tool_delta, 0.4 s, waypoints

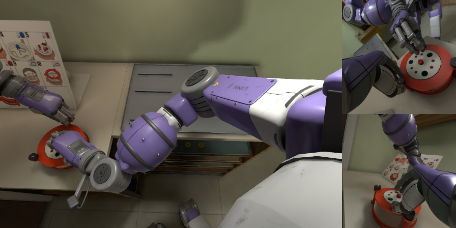R -324 462 144, -66 74 13, -51 -57 64, 30, tips 16 25 123, 24 70 126, 7 70 125, -10 40 66. L -360 468 251, 2 100 0, -98 2 21, 15, tips 15 -32 124, 24 -63 125, 6 -63 125, -10 -43 55. Base. Head -29 60. Camera 535, 0 86 51, 100 0 0

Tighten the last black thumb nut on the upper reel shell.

R497494506501500500523t493477501i501499500r500500500 L499501500500499448506t500503500i500497500m500497500r500501501 B500500500 E500500
